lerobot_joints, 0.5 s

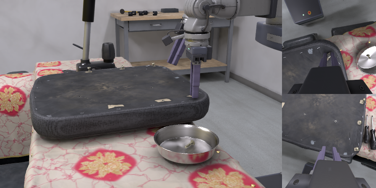R joints -12 21 25 0 -62 0, 596 -54 112, 46 10 -88, 21 -98 0, 22. L joints 6 95 95 0 -90 164, 638 228 84, 0 0 -100, 19 98 0, 13. Torso joints 693. Camera 1019 1029 378, -25 -91 -32, -96 27 -1
{"right_j1.pos": -11.9, "right_j2.pos": 20.8, "right_j3.pos": 24.7, "right_j4.pos": 0.1, "right_j5.pos": -61.9, "right_j6.pos": -0.2, "right_grip.pos": 28, "left_j1.pos": 5.5, "left_j2.pos": 95.0, "left_j3.pos": 95.0, "left_j4.pos": -0.1, "left_j5.pos": -89.9, "left_j6.pos": 163.6, "left_grip.pos": 16, "t1.pos": 692.9}

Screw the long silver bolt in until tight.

{"right_j1.pos": -11.9, "right_j2.pos": 20.8, "right_j3.pos": 24.7, "right_j4.pos": 0.1, "right_j5.pos": -61.9, "right_j6.pos": -0.2, "right_grip.pos": 28, "left_j1.pos": 5.6, "left_j2.pos": 95.0, "left_j3.pos": 95.0, "left_j4.pos": 0.0, "left_j5.pos": -89.9, "left_j6.pos": 101.7, "left_grip.pos": 11, "t1.pos": 692.9}
